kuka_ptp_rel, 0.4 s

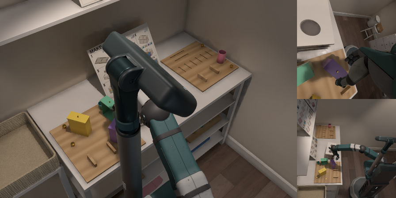R joints -76 57 55 82 137, 196 609 959, -34 32 -88, 36 -82 -44, 66, tips 15 6 125, 21 87 126, 4 87 125. Torso joints 653. Base. Camera -266 -137 1980, 44 53 -73, 77 -64 0

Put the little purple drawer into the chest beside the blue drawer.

PTP_REL {A1 -0.92, A2 2.40, A3 -1.30, A4 -1.00, A5 2.26}
GRIP(66.6)
